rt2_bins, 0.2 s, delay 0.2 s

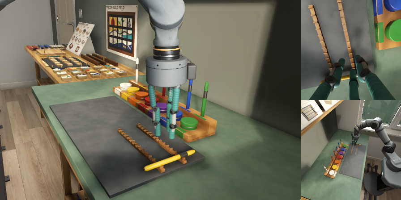R 545 -300 869, 7 -2 -100, 86 52 5, 30. Base. Camera 183 -732 1158, 54 77 -34, 83 -56 5

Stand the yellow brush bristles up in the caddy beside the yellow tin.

0 120 113 125 129 136 124 195 128 128 128
